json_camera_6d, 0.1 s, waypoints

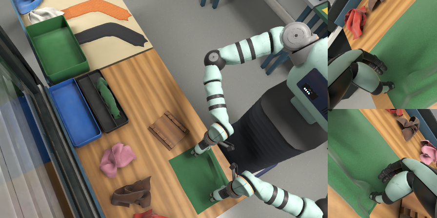R 169 191 1141, 12 30 95, -87 50 -5, 33, tips 12 17 105, 18 62 105, 4 62 105. L 232 360 1074, 12 29 95, 87 -49 4, 28, tips 13 -19 104, 18 -60 105, 3 -60 105. Base. Camera 1938, 8 -40 -91
{"right": {"position": [0.169, 0.191, 1.141], "rotation": [0.485, 0.816, -0.314, -0.867, 0.497, -0.049], "gripper": 0.033, "thumb": [0.012, 0.017, 0.105], "index": [0.018, 0.062, 0.105], "middle": [0.004, 0.062, 0.105]}, "left": {"position": [0.232, 0.360, 1.074], "rotation": [-0.480, -0.819, 0.314, 0.869, -0.493, 0.043], "gripper": 0.028, "thumb": [0.013, -0.019, 0.104], "index": [0.018, -0.060, 0.105], "middle": [0.003, -0.060, 0.105]}, "base": [0.000, 0.000, 0.000]}

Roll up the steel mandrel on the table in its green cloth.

{"right": {"position": [0.170, 0.185, 1.125], "rotation": [0.485, 0.815, -0.317, -0.873, 0.470, -0.127], "gripper": 0.040, "thumb": [0.012, 0.013, 0.105], "index": [0.018, 0.066, 0.105], "middle": [0.004, 0.066, 0.105]}, "left": {"position": [0.233, 0.353, 1.058], "rotation": [-0.480, -0.817, 0.318, 0.876, -0.467, 0.122], "gripper": 0.037, "thumb": [0.013, -0.015, 0.104], "index": [0.018, -0.064, 0.105], "middle": [0.003, -0.064, 0.105]}, "base": [0.000, 0.001, 0.000]}
